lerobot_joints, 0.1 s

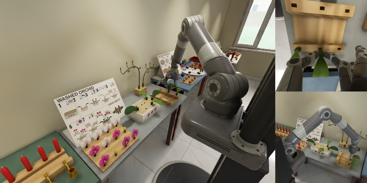R joints 34 51 -16 88 13 48 -77, 513 -439 82, 9 0 -100, 100 3 9, 11, tips 0 -18 175, 30 112 167, 0 16 177, -30 111 167. Torso joints 752. Base. Camera 24 621 642, 56 -67 -48, -76 -65 3
{"j1.pos": 34.3, "j2.pos": 51.3, "j3.pos": -16.4, "j4.pos": 88.0, "j5.pos": 12.8, "j6.pos": 47.8, "j7.pos": -77.4, "grip.pos": 7, "thumb_x.pos": 0.0, "thumb_y.pos": -18.5, "thumb_z.pos": 174.7, "index_x.pos": 30.3, "index_y.pos": 112.0, "index_z.pos": 167.1, "middle_x.pos": 0.0, "middle_y.pos": 15.6, "middle_z.pos": 176.9, "ring_x.pos": -30.3, "ring_y.pos": 111.4, "ring_z.pos": 167.3, "t1.pos": 752.2, "forward.pos": 0.0, "left.pos": 0.0, "turn_left.pos": 0.0}

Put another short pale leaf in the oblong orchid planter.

{"j1.pos": 31.8, "j2.pos": 48.7, "j3.pos": -18.9, "j4.pos": 89.6, "j5.pos": 13.3, "j6.pos": 49.6, "j7.pos": -75.6, "grip.pos": 0, "thumb_x.pos": 0.0, "thumb_y.pos": 9.0, "thumb_z.pos": 160.6, "index_x.pos": 30.3, "index_y.pos": 104.0, "index_z.pos": 172.1, "middle_x.pos": 0.0, "middle_y.pos": -25.7, "middle_z.pos": 151.6, "ring_x.pos": -30.3, "ring_y.pos": 103.4, "ring_z.pos": 172.3, "t1.pos": 751.3, "forward.pos": 0.0, "left.pos": 0.0, "turn_left.pos": 0.0}
